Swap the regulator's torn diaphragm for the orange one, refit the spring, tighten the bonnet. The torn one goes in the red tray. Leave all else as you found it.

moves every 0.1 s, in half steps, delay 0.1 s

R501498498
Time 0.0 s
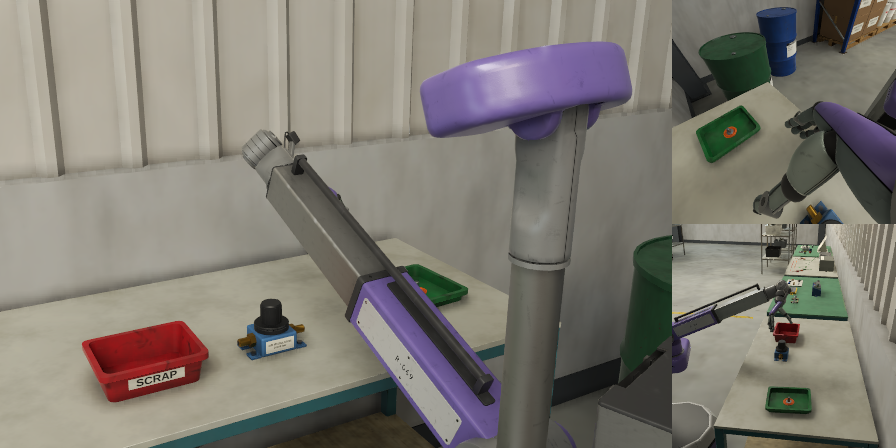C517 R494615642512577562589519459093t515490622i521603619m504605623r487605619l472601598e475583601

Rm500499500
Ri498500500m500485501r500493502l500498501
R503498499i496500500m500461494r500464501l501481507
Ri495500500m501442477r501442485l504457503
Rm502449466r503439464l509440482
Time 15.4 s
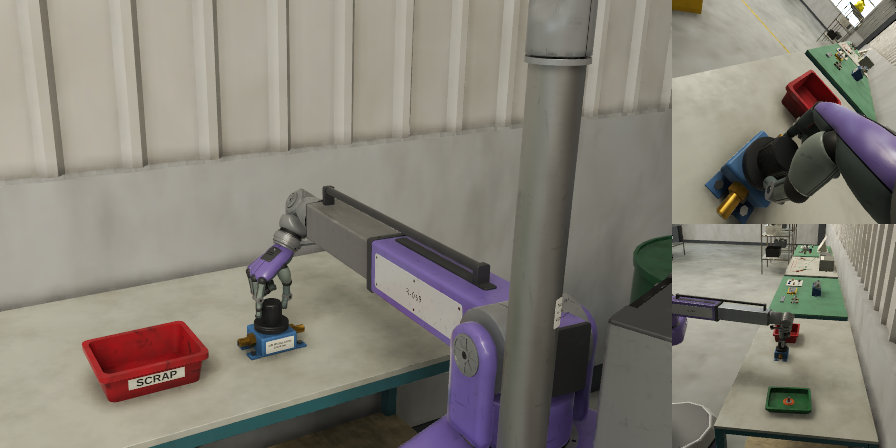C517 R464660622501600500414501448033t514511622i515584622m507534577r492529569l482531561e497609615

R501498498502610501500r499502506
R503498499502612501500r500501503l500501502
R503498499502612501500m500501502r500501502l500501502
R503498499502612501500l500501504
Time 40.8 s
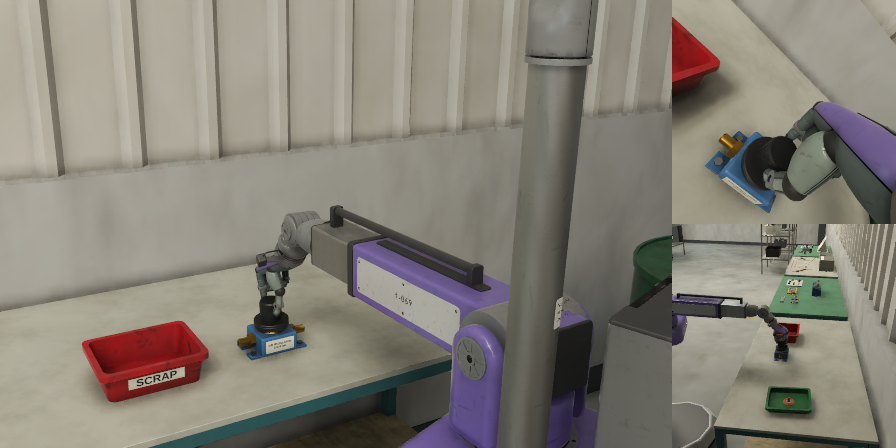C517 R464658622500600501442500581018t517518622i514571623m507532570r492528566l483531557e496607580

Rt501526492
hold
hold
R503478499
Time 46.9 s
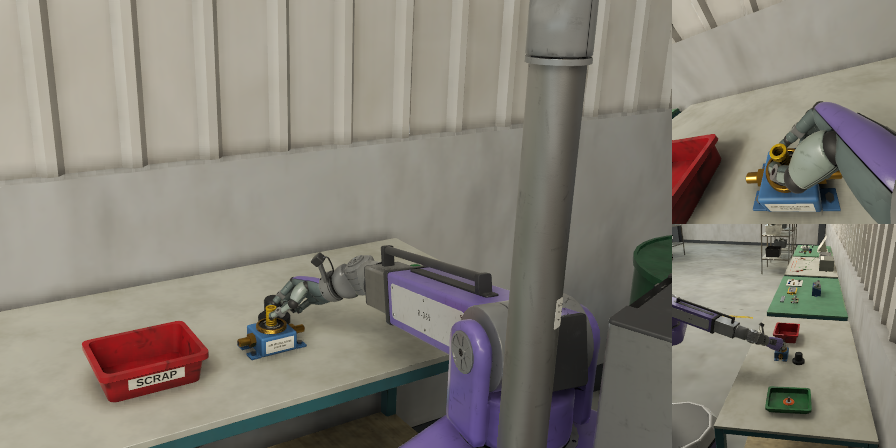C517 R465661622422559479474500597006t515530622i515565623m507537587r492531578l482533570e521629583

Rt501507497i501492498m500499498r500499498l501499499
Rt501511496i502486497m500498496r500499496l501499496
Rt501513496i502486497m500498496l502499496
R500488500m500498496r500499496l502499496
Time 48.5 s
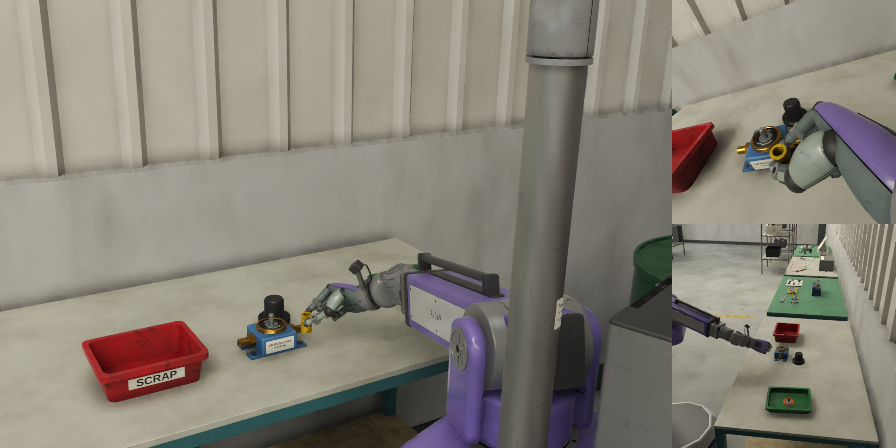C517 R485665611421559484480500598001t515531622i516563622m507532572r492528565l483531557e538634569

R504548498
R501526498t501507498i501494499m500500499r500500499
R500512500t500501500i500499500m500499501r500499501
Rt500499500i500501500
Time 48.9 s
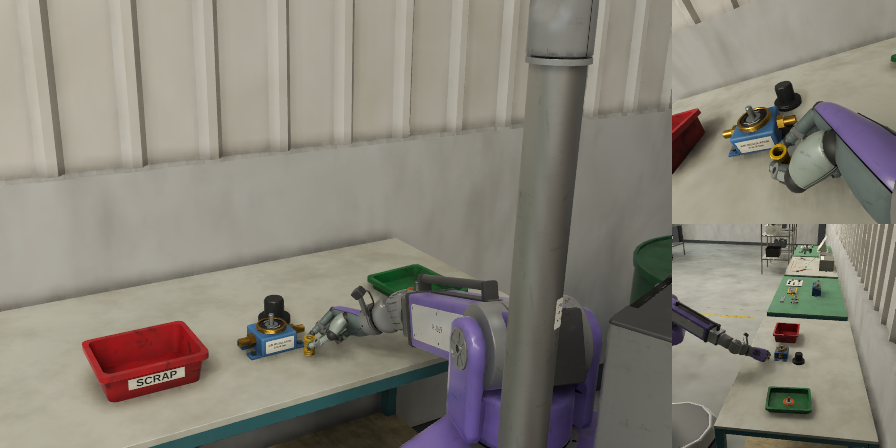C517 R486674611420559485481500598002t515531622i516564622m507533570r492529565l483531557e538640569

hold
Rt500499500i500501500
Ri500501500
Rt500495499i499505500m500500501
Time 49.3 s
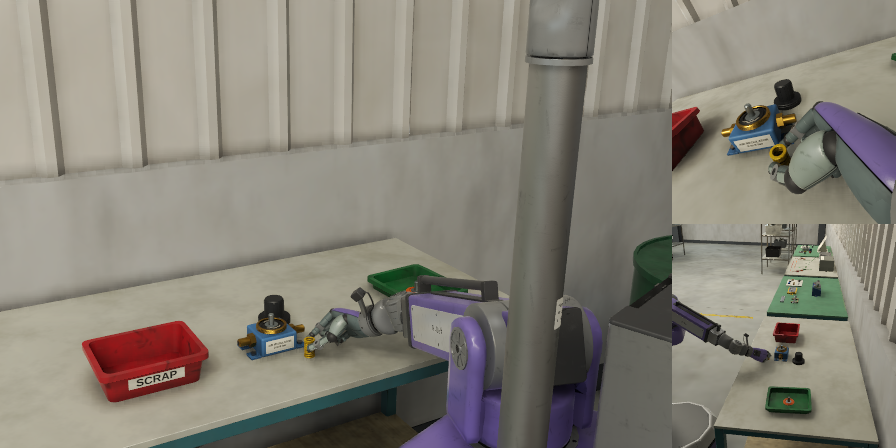C517 R486675611421559485481500598004t515529622i515565623m507532571r492528566l483531557e538640569

Rt500492499i499509500m500501503r499502505l500499505
R501500498t501492500i500509500m500502510r499501506l499500509
Ri500506500m500502508l499500506
Rm500501505r500502506l500501504
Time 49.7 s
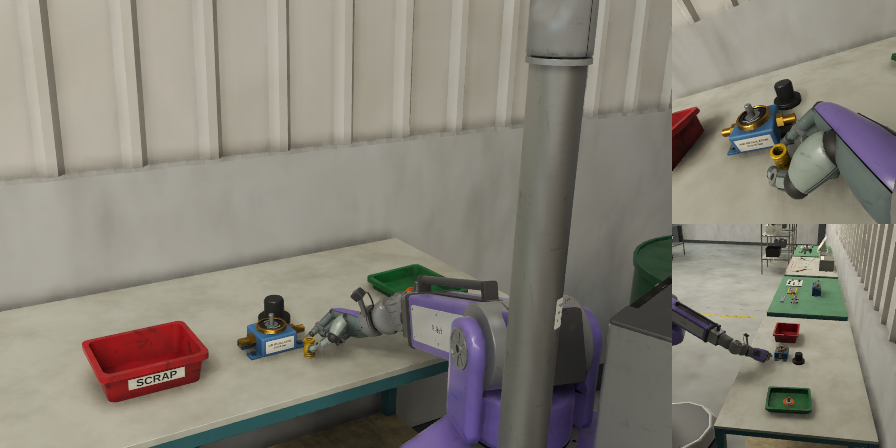C517 R486675611421559485481500598015t515522622i515573623m507533575r492529570l483530561e538640569

R500498500t500499500m500501503r500502505l500501502
R500484500m500501503l500501502
R499466502499502497500t500502500i500499500m499503506r500501503l500502506
R494444505501506496500t500504500i500495500l500501505
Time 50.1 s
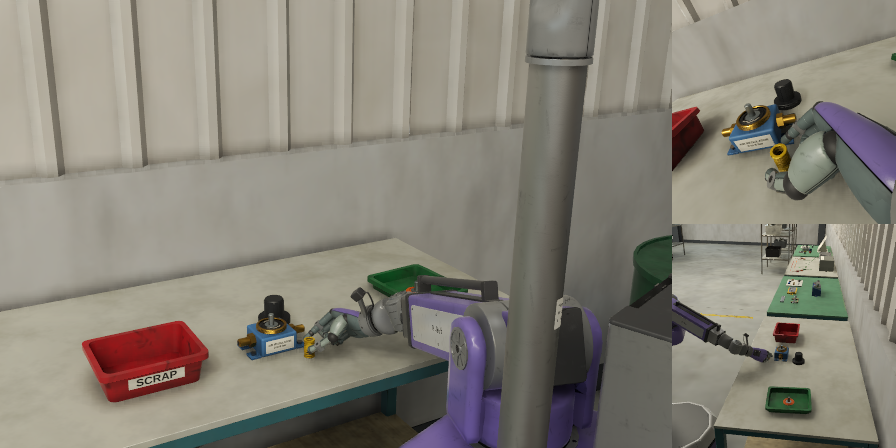C517 R486674611421559485481500598019t515520622i515576623m507534582r492531576l482531566e538639569

R485428514501510491500t500506499i500493500m500501503r499500500
R472428530502512489500t499500500i500499500r499500500
R461440543502514487500t499500500i500498500m500500501
R457460545502514487500t500500501i500500499
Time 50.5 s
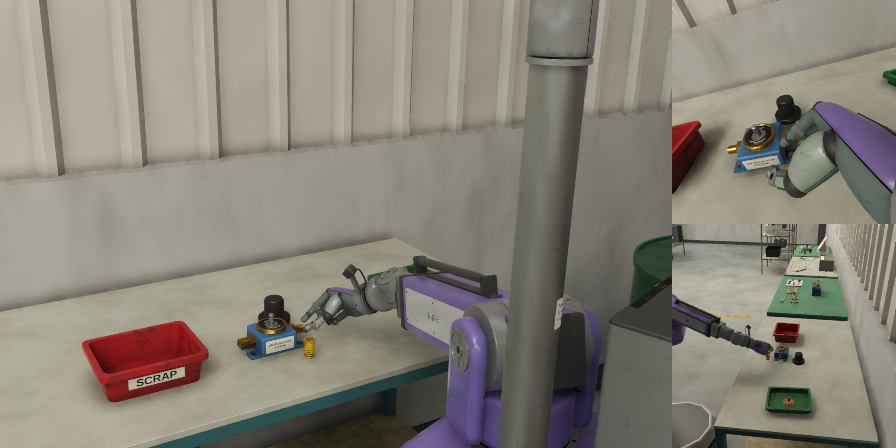C517 R482661615424564490487500599014t515524622i515571623m507536586r491531578l482532570e531625570

R461478539501514488500t500501500i500499500
R476492525503510492500
hold
hold
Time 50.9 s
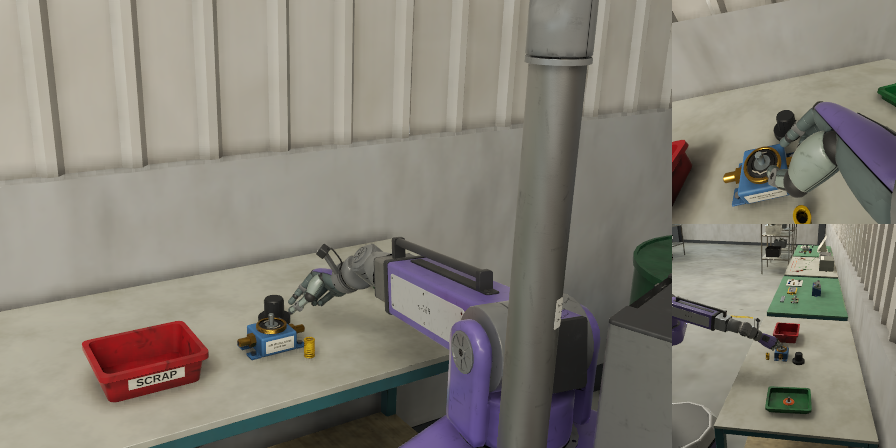C517 R476657622428570496495500600014t515524622i515571623m506536587r491531578l482532570e524621573

R501498498
hold
R496502499
R484510499
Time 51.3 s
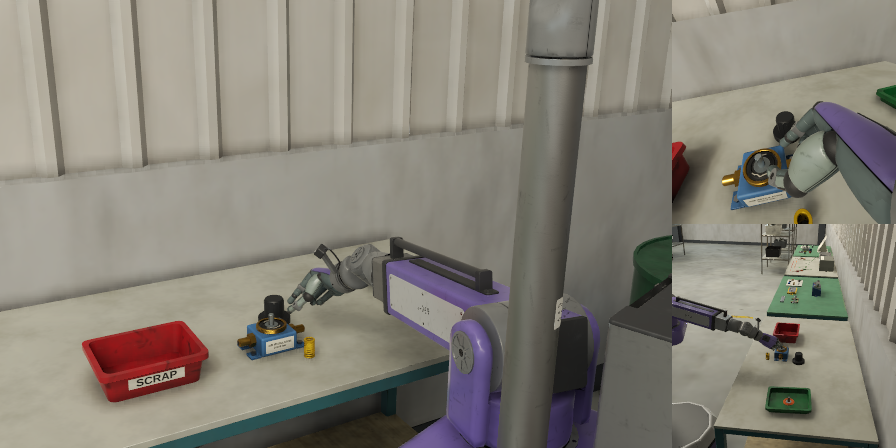C517 R476657622428570497495500600014t515524622i515570623m506536587r491531578l482532570e524621573

R468520497
R456526497
R456530497t500502500i500494499
R463526497t500504500i501492499
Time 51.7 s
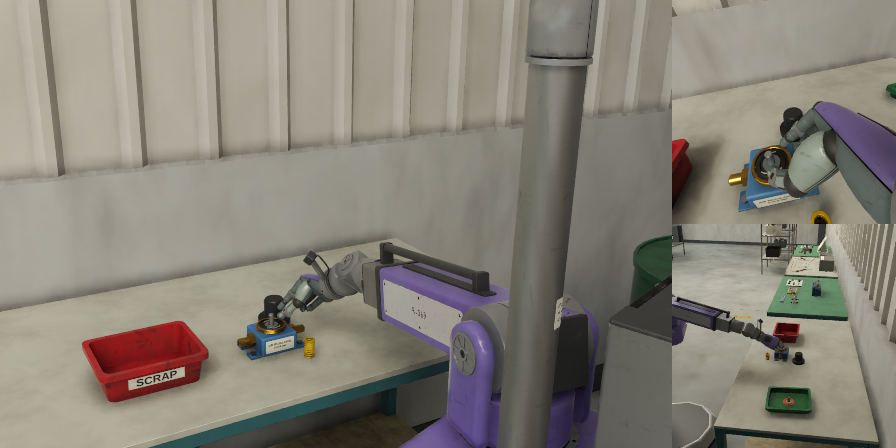C517 R468662622428570497495500600013t515525622i515569623m506536587r491531578l482532570e517625573

R477518499t500504500i501494499
R488508499t500504500i500499500
Rt500504500
Rt500504500
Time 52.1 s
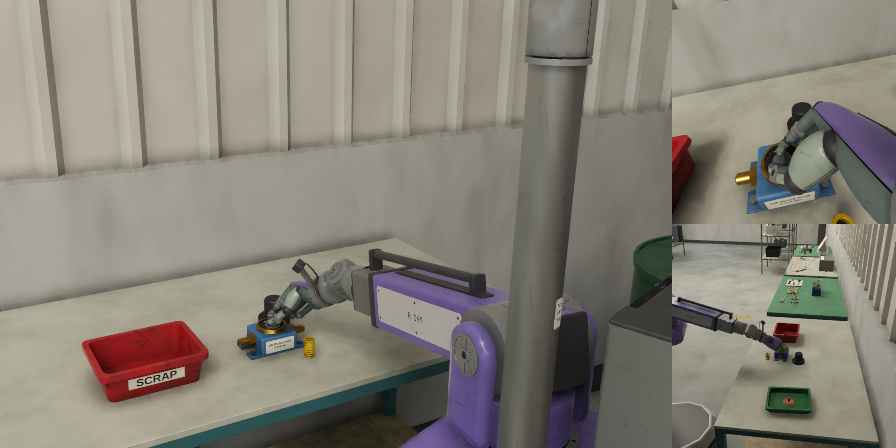C517 R465665622428570497495500600006t515529622i515564622m506536587r491531578l482532570e515627573

Rt500504500i500499500
Rt500504500
Rt500504500i500498500
Rt500504500i501496499
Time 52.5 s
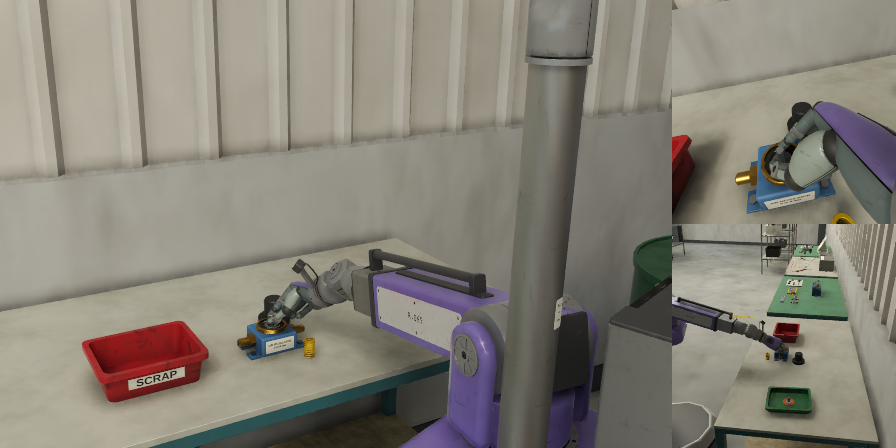C517 R465665622428570497495500600001t515534622i516564622m506536587r491531578l482532570e515627573

Rt500504500i501495499
Rt500503500i500501500
Rt500504500i499507501
Rt500503498i499502500m500500499r500500499
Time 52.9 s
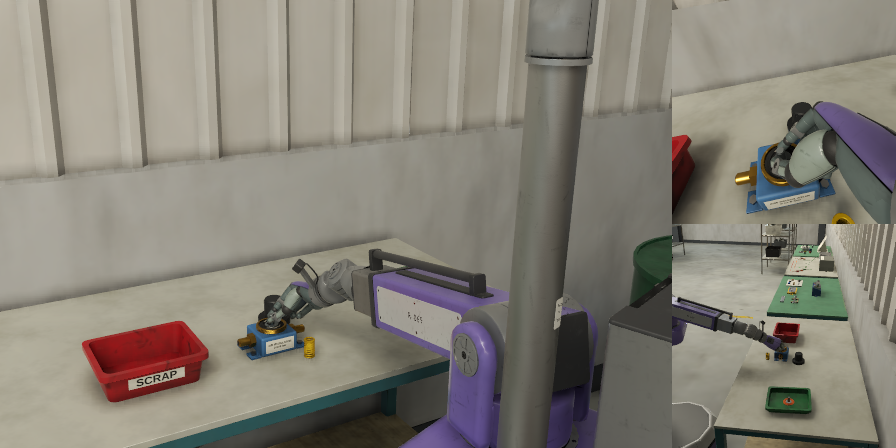C517 R465665622428570497495500600000t515538622i516564622m506536587r491531578l482532570e515627573

Rt501508497i501494499m500498496r501499496l501500497
Rt501509496i502489498l502499496
Rt500507498i501493499m500498496r500499496
Rm500498496r500499496l502500496
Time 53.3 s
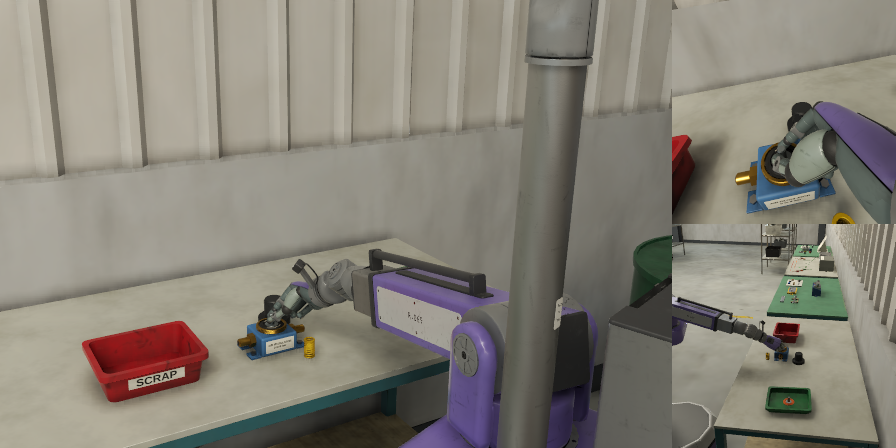C517 R465665622428570497495500600000t516540621i516563622m506535584r492530575l483531566e515627573

Rt500508497i500494499m501498496r500499496l501499496
Rt501511496i501491498m501498496r500499496l501499496
Rm500499496r500499496l501499496
Rt501512496m500499496r500499496l501500497
Ri501491498m500499496r500499496l500500497
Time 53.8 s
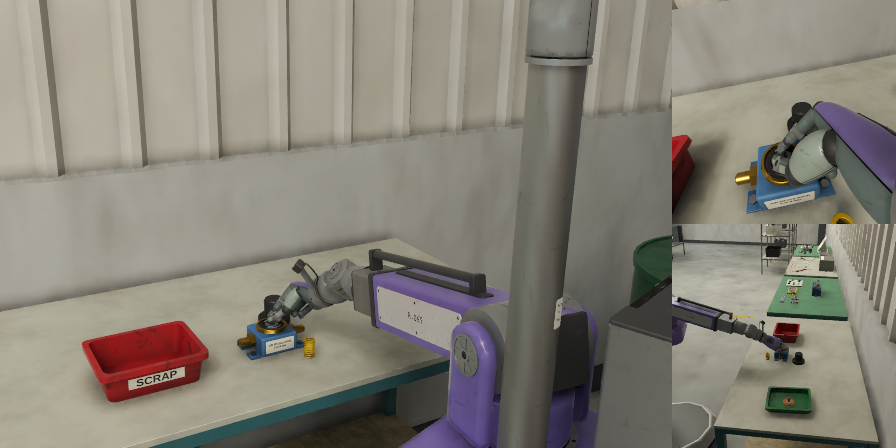C517 R465665622428570497495500600000t516540621i516562622m506534581r492529570l484530561e515627573

Rm500499496r500499496
R501492498i501489498m500499496r500500496l500501498
R500480500500498500500m500499496r500500496
R495466497500496500500t501512495m501499496
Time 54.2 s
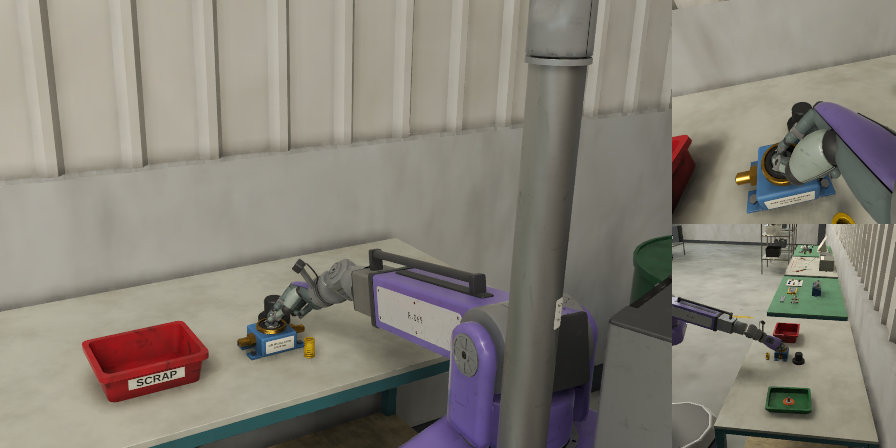C517 R465664621428570497495500600000t516541622i516562622m506533577r492528566l483531557e515626573

R481450489500492500500m501499496r500500497
R460450477501486498500t502514494m500499496
R431462462501484498500i502489497m500500496r500501498
R409482449499484497500
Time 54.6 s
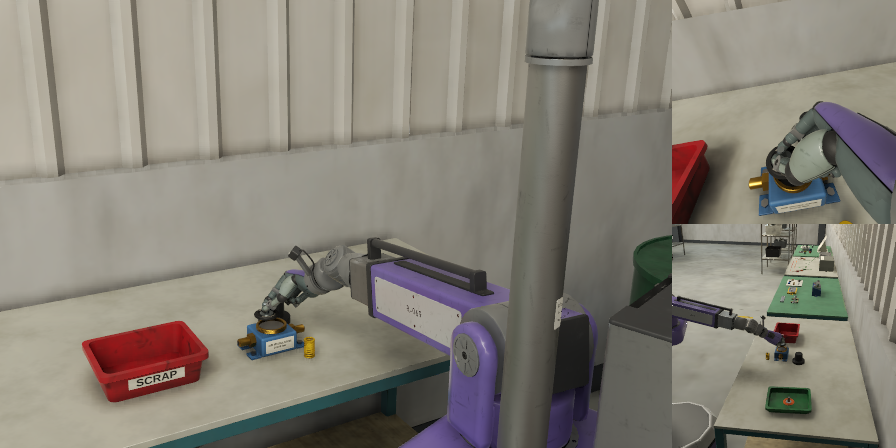C517 R459656618429570492488500599000t515540622i516562622m507532572r492528565l483531556e510619572

R400492444498484499500i502488497
R399498443500484500500
R400498444500484500500
R398498444501484498500
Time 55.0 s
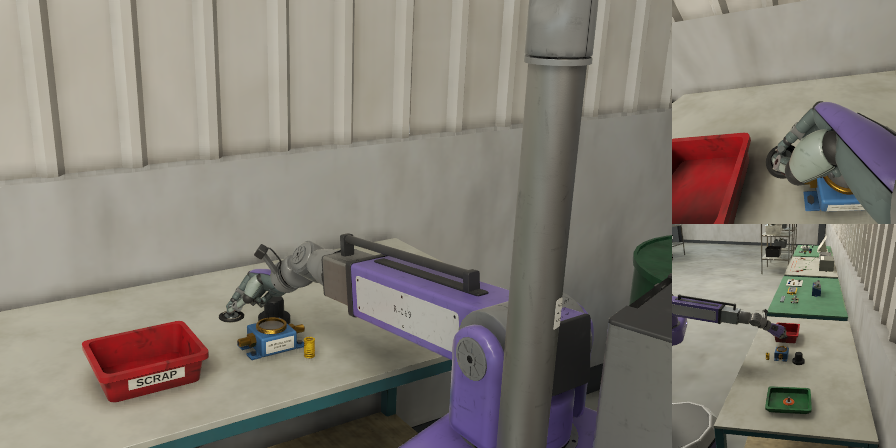C517 R442654609431571485479500598000t516541621i516563622m507533570r492529564l483531556e499618569

R398498444501484498500
R397498441500484500500
R400498444500484500500
R400498444500484500500
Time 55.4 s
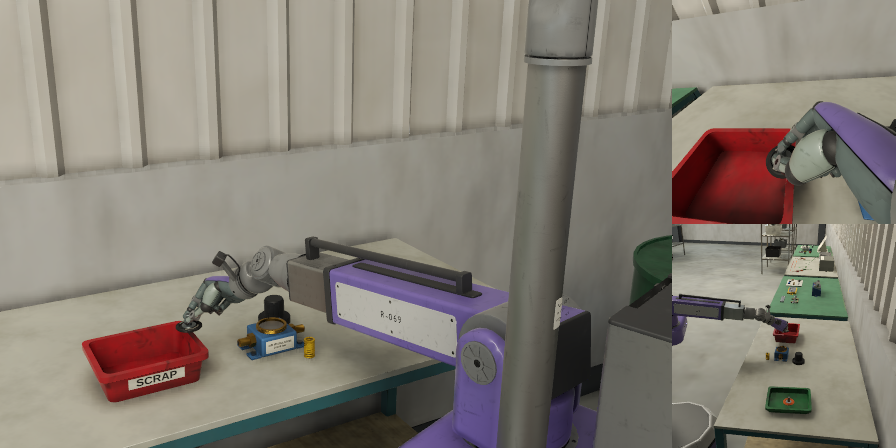C517 R420655596435572478468500595000t516541621i516563622m507533570r492529564l483531556e478618562

R401502446500484500500
R409506449500484500500
R426510459501484498500
R450510470501486498500
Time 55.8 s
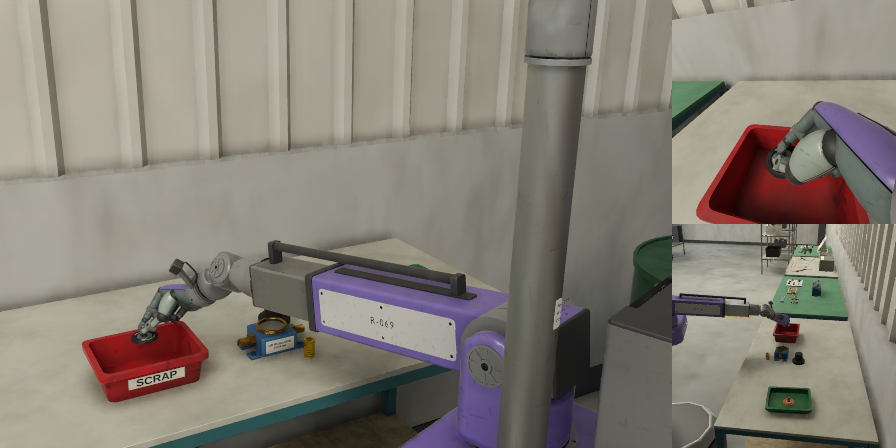C517 R400656585438573471458500591000t516541621i516563622m507533570r492529564l483531556e463619559

R477506487
hold
hold
hold
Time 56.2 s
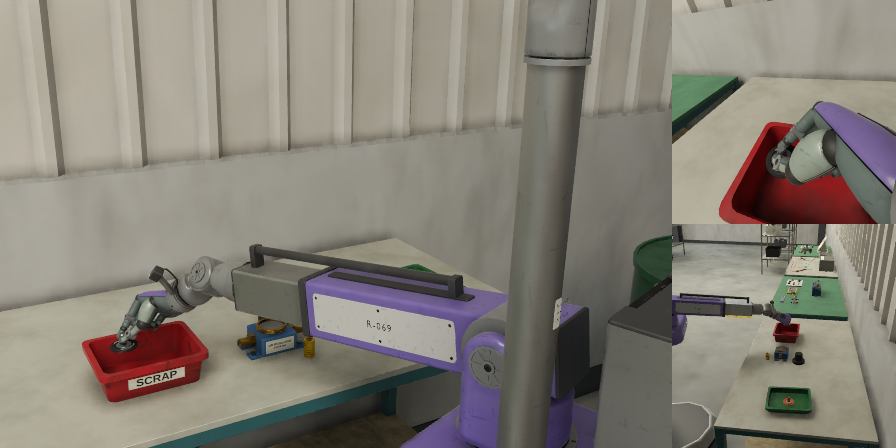C517 R396657583440574468453500589000t516541621i516563622m507533570r492529564l483531556e460620559

hold
hold
R504496501
hold
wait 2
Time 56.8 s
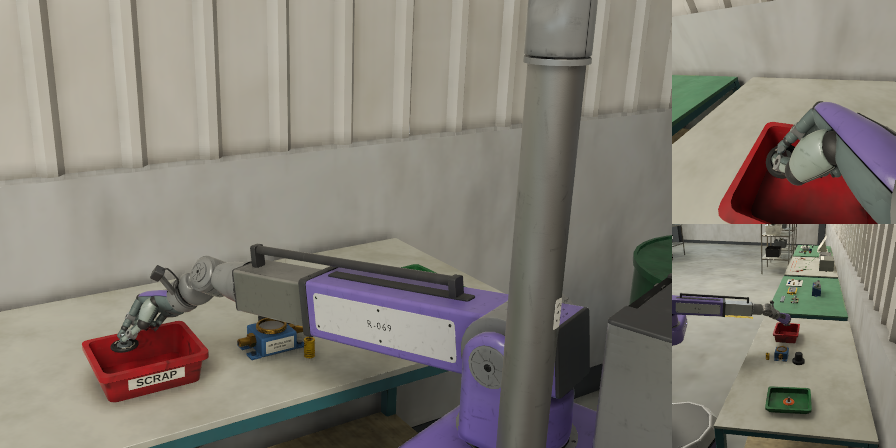C517 R396657583440573468454500589000t516541621i516563622m507533570r492529564l483531556e460620559

R503522507
R502548511
R502572511
R502576504
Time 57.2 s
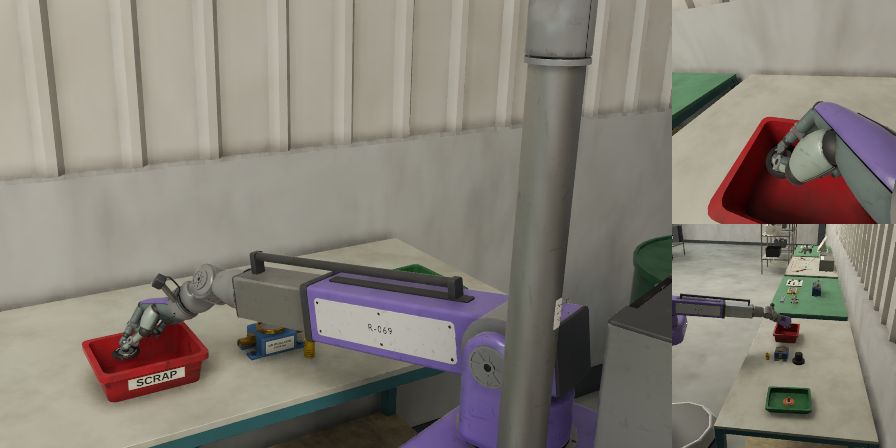C517 R396665585440573468453500589000t516541621i516563622m507533570r492529564l483531556e460627561

R503564499
R503542499t502510496i501491498
R503518499t500503499i500497500r500500499
R503508499t500499500i500501500r500499500l499500500
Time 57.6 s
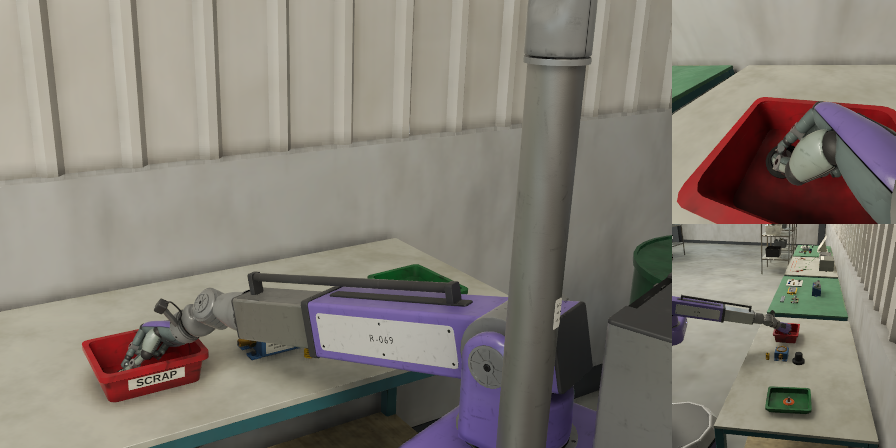C517 R396675585440573468454500589000t516541621i516563622m507533570r492529564l483531556e460634561

Rr499500500l499500500
Rt500499500r500501500l501500500
Rt500499500i500501500r500501500l501500500
Rt500497500i500503500
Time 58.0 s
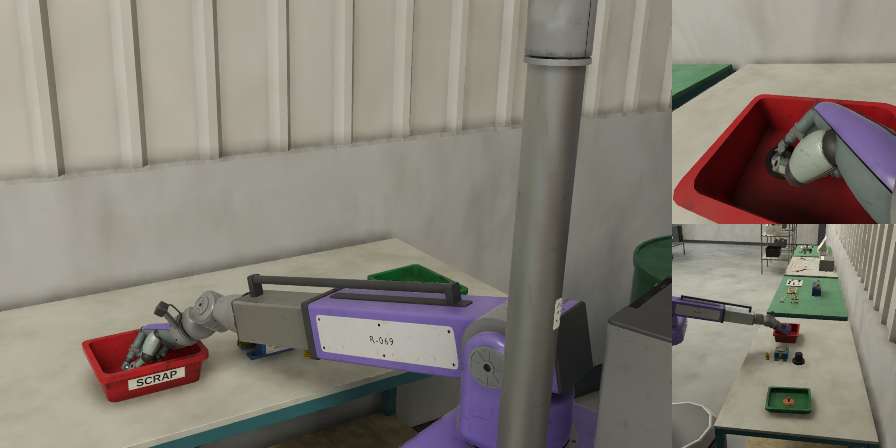C517 R396676585440573468454500589000t515539622i516564623m507533570r492529565l483531556e460635561

Rt500491500i500508500m500500504r500500503l500500502
Rt500488500m500501505r499501507l500500508
Ri499505500m499502511l500499508
R503492499t500495500i499501500m500501506l500500506
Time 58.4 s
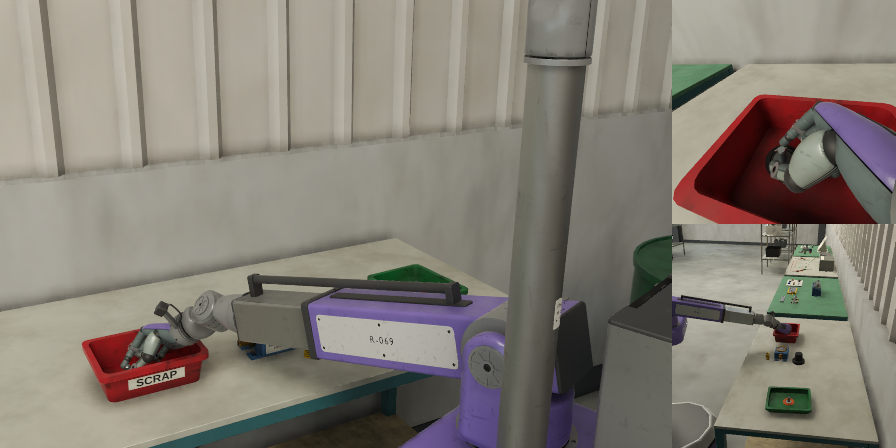C517 R396676585440573468454500589009t515528622i516572623m507533576r492530571l483531562e460635561

R504470501499502502500t500496500i499502500m500501504r500501503
R513446506499506502500i500501500m500501503r500501503l500500502
R532426517499512502500i500499500r500501503l500500502
R556422531501516503500i500498500m500501503r500501503l500501502
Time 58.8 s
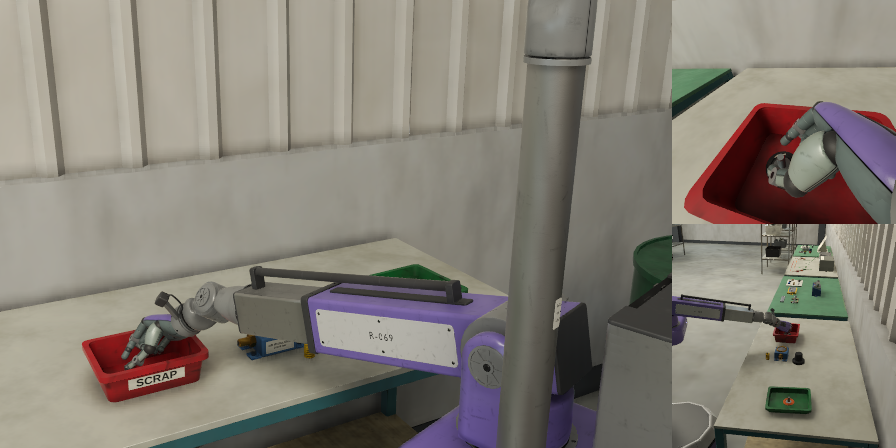C517 R398667586438573470457500590014t515525622i515573623m507535581r492531575l483531565e462628560

R582442547501518503500i500497500m500501503r500500503l500502506
R598468558501518503500m500501503
R604488564501518503500i500499500m499501503
R606496565501518503500
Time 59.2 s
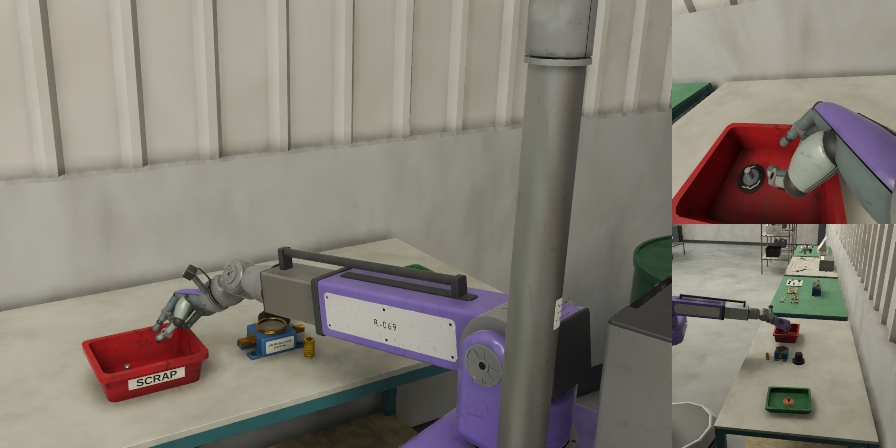C517 R415659597434572478468499595013t515524622i515570623m507536585r492531579l482532570e477622564

R607498564502518501500m500501502
R607500564500518500500
R608500565500520500500m500500501
R607500564501520503500
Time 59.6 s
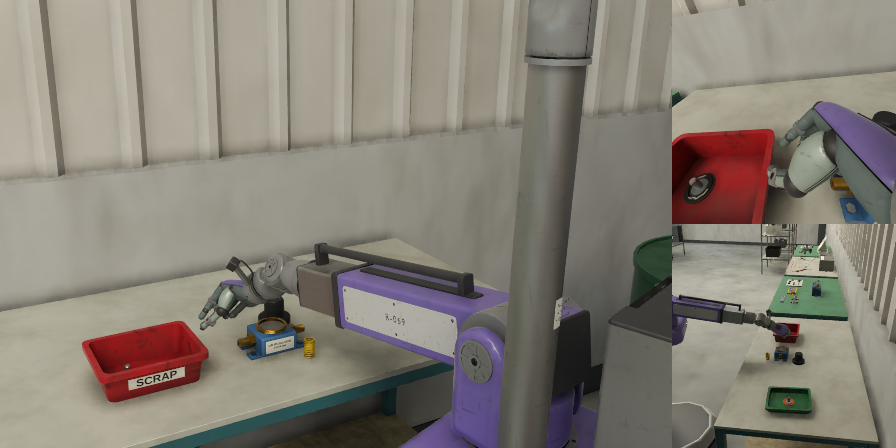C517 R436659610431571487480499598014t515524622i515570623m506537587r492531579l482532570e493622569

R607498564501518503500
R606498565501518503500
R607500566500520500500
R605500562502520501500
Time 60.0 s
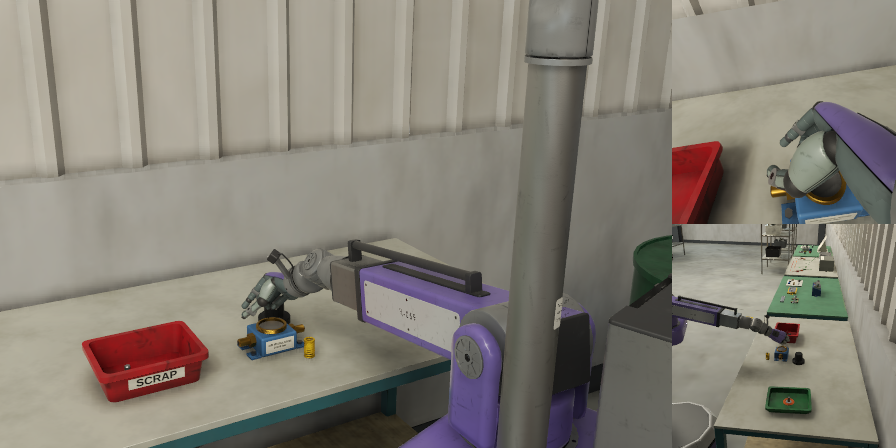C517 R456659623428570495493499600014t515524622i515570623m506536587r492531579l482532570e508623576

R607500564502518501500
R607498564501518503500
R604498564499520502500
R604500564500520500500
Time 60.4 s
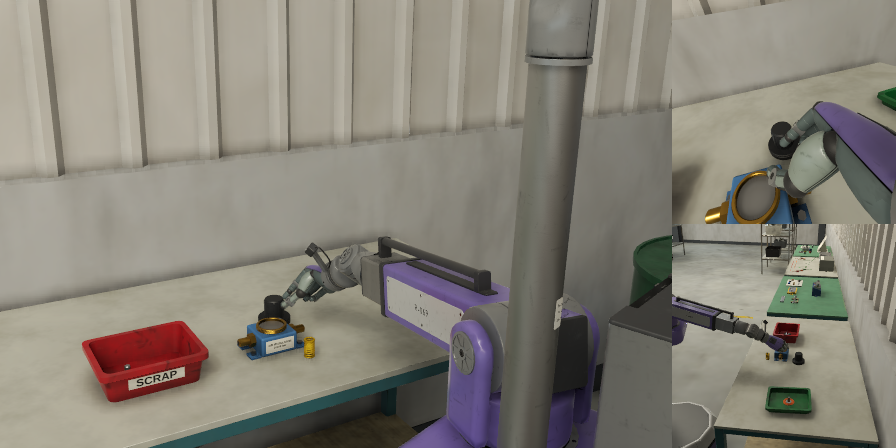C517 R477659636427568504505499600014t515524622i515570623m506536587r492531579l482532570e523623582

R606500565502520501500
R607500564502518501500
R605498562501518503500
R603498561501520503500
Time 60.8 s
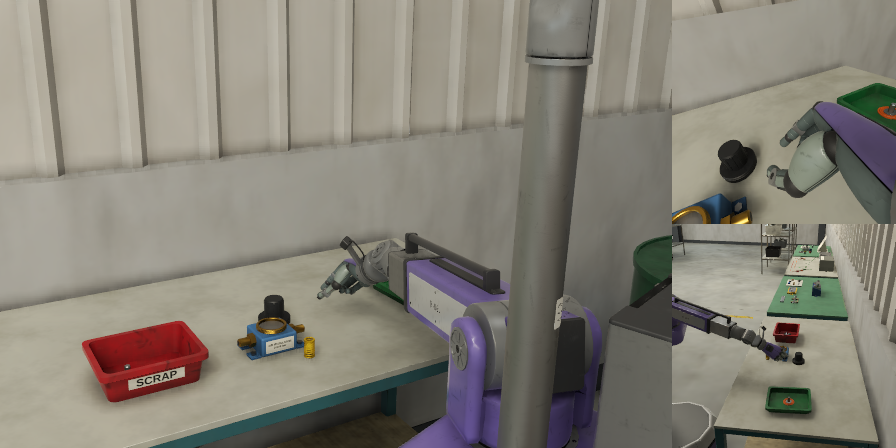C517 R498659649427568513517499599014t515524622i515570623m506536587r492531579l482532570e536624590

R606498565500520500500
R604500564500520500500
R604500564502520501500
R605500562501520503500
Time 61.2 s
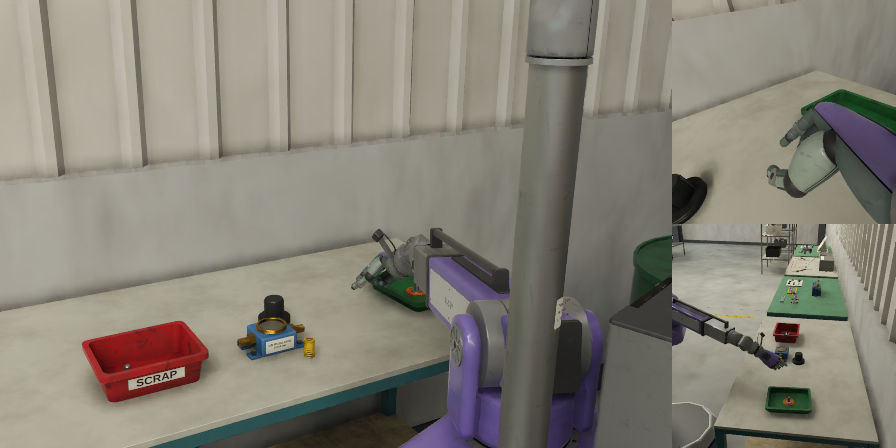C517 R518659662429567523530499595014t515524622i515570623m506536587r492531579l482532570e550625598

R605498562501518503500
R604498564500518500500
R602500563500520500500
R604502564502520501500
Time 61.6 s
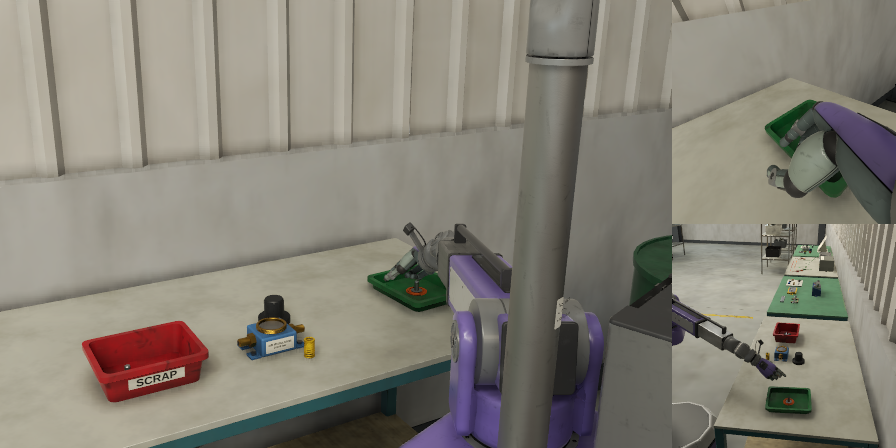C517 R539659675432566531541500591014t515524622i515570623m506536587r492531579l482532570e563625608

R603508561501520503500
R597514560501520503500
R578522546502518501500
R555524533502518501500
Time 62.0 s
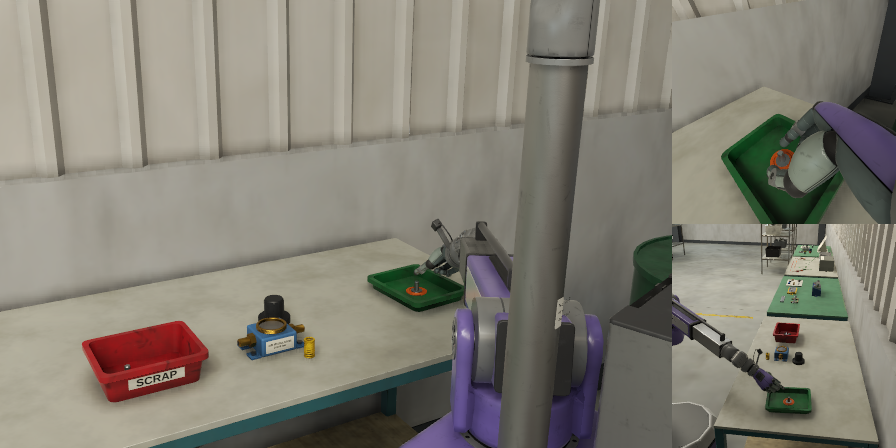C517 R558662687435564540552500585014t515524622i515570623m506536587r492531579l482532570e575628617

R530516516500512500500
R511504505
hold
hold
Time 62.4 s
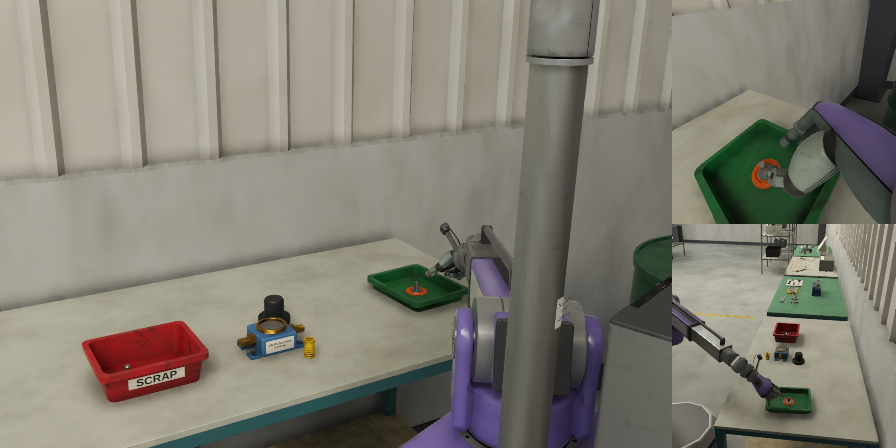C517 R562664689437564543557500582014t515524622i515570623m506536587r492531579l482532570e576630619

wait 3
R497498498
hold
R497498498
hold
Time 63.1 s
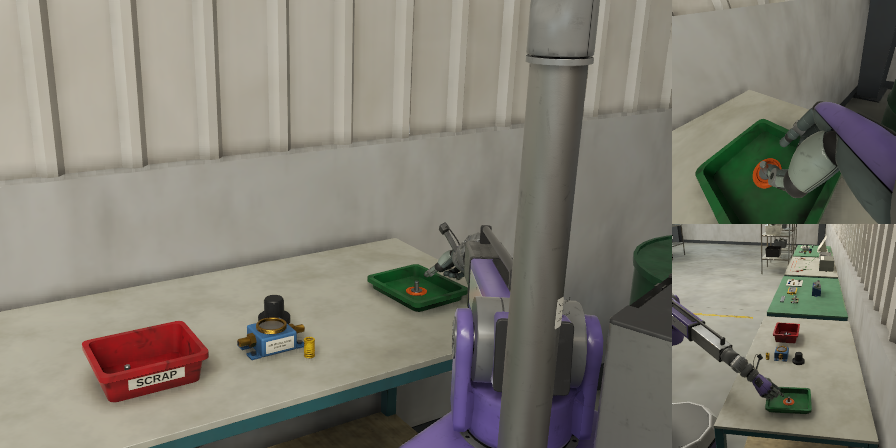C517 R561664689437564543557500582014t515524622i515570623m506536587r492531579l482532570e576630619

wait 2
R484508509
R468518519
R455534527
R456544528t500501500
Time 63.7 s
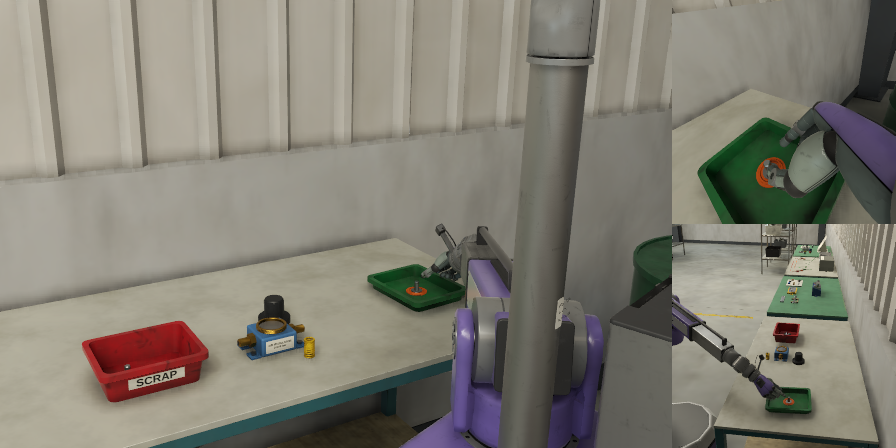C517 R557667692437564543557500582014t515524622i515570623m506536587r492531579l482532570e572633622

R470546518t500504500i500496500
R485538507
R497522501t500504500i500496500
Rt500504500i501495499
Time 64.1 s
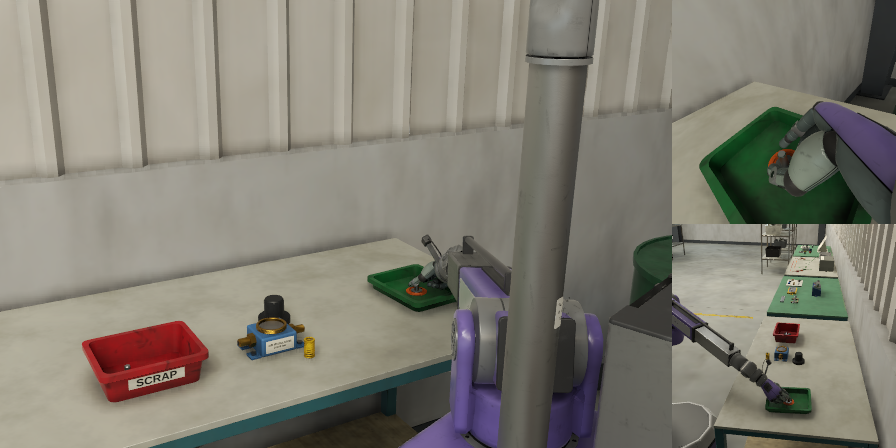C517 R552675695437564543557500582009t515528622i515567623m506536587r492531579l482532570e568640625

R501498498i501495499
Rt500504500i500497499
Rt500504500i500502500
Rt500504500i499503501
